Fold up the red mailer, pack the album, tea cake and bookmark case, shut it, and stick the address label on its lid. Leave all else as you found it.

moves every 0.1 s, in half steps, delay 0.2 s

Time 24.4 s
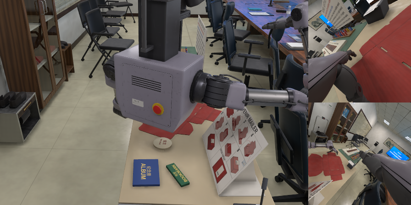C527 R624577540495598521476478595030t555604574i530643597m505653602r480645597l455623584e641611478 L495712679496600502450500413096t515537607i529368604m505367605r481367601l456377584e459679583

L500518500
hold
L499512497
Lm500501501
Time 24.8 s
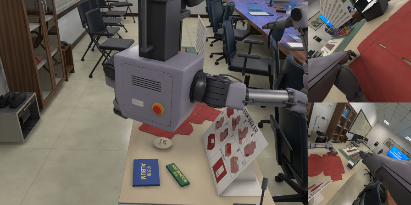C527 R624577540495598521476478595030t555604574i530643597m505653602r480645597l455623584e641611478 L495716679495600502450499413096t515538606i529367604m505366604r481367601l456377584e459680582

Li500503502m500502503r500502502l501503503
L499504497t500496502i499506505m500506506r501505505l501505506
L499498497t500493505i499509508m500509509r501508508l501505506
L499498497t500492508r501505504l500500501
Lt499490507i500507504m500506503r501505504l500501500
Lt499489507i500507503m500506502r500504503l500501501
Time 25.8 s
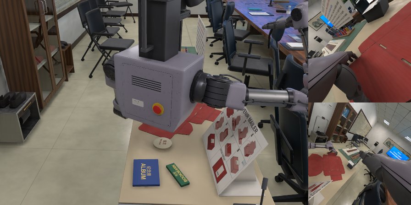C527 R624577540495598521476478595030t555604574i530643597m505653602r480645597l455623584e641611478 L495715680496600503451501413096t515532611i528376611m505373611r482378611l457385593e459680582

L456510483497486501500t500497502i500506503m500502501
L445510478497482501500
L437512473499478502500t499496502m500503501l500501501
L433510468497476501500t499496503
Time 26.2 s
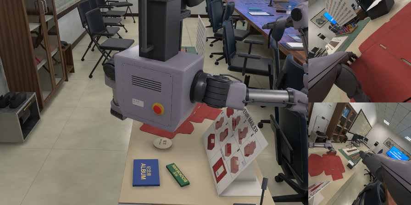C527 R624577540495598521476478595030t555604574i530643597m505653602r480645597l455623584e641611478 L490714678496600503457501410096t516530612i528375612m505375613r482379613l458386595e454681580

L431510467497474501500m500502501
L434510466497474501500
L436510463497474501500
L436512458497474501500
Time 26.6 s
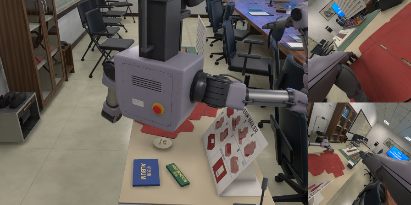C527 R624577540495598521476478595030t555604574i530643597m505653602r480645597l455623584e641611478 L477714673495600502472501404096t515530612i528376612m505375612r482379613l458387595e443682574

L439514458497474501500
L440516456497472501500
L441516454497472501500
L446512455499472502500t501497501m500501501
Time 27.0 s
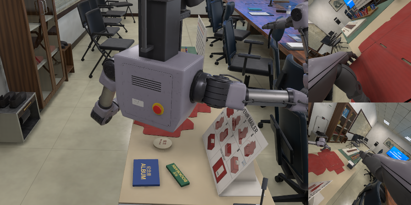C527 R624577540495598521476478595030t555604574i530643597m505653602r480645597l455623584e641611478 L465715666495600501490501401096t514530612i528375611m505375613r482380613l458387595e431681568

L447506453499472502500t501498501m500501501
L450502453497472501500t500496502i500503502
L451502451497472501500r500498499l499496496
L453502448500470500500t500496502i500502501m500501500
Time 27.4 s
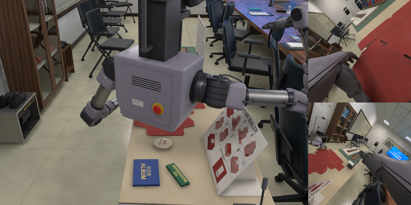C527 R624577540495598521476478595030t555604574i530643597m505653602r480645597l455623584e641611478 L453717657495600500510501400096t515528613i528379613m505377614r483380613l458387595e419678560

L459500447500470500500t500496502i500503501m500501500r500499499l499497497
L469500456499476502500t500496503i500503502m500502501
Lt500497502
L498500496t500497502i500502501
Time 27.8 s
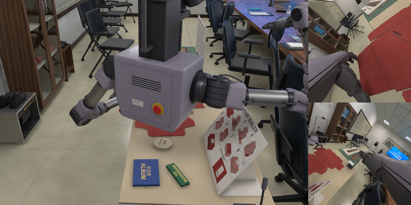C527 R624577540495598521476478595030t555604574i530643597m505653602r480645597l455623584e641611478 L444717646495600499530501405096t515524615i527381615m505378614r482379612l457385594e409673554

Lt500509495i500496498m500498500r500499499
Lt500509496
L496500495500498500500
L487498480500490500500r500499500
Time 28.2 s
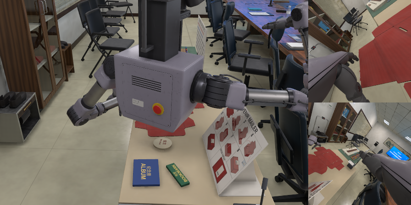C527 R624577540495598521476478595030t555604574i530643597m505653602r480645597l455623584e641611478 L442717644495600498535500407096t515520618i527382616m505379615r482379612l457385594e407672552

L478498464500482500500t500504498
L472500451500476500500
L476500446500472500500
L485500442500472500500
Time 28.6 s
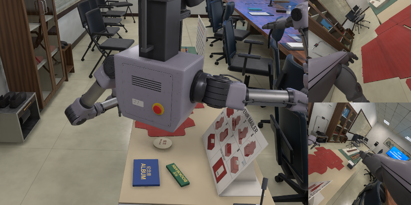C527 R624577540495598521476478595030t555604574i530643597m505653602r480645597l455623584e641611478 L440717640495600498542500409096t515527616i528379614m505378615r482378611l457385593e404670550

L496500440498470499500
L506502437498470499500
L514502435499470502500
L519502434499472502500
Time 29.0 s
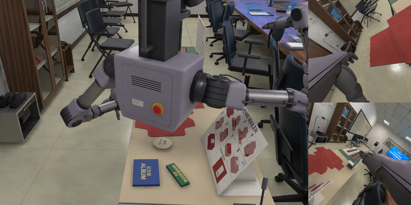C527 R624577540495598521476478595030t555604574i530643597m505653602r480645597l455623584e641611478 L436717628496600497559500419096t515529615i528379614m505378615r482377611l457385593e403670543

L523500439498472499500
L524498442498472499500
L526498443499472502500
L531496442499472502500
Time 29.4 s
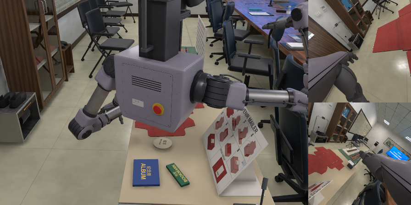C527 R624577540495598521476478595030t555604574i530643597m505653602r480645597l455623584e641611478 L440717614497600496575500434096t515529615i528379614m505378615r482377611l457385593e416679531

L533496445500472500500
L530496455498476499500
L524498463498480499500
L519498474500486500500
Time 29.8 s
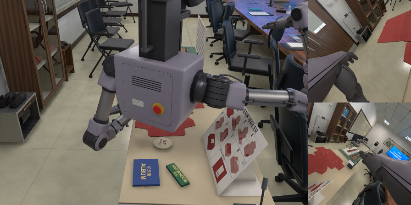C527 R624577540495598521476478595030t555604574i530643597m505653602r480645597l455623584e641611478 L446716602497600496587500450096t515529615i528379614m505378615r482377611l457385593e435685519

L513500480499490502500
L509502489
Lt500506496
hold
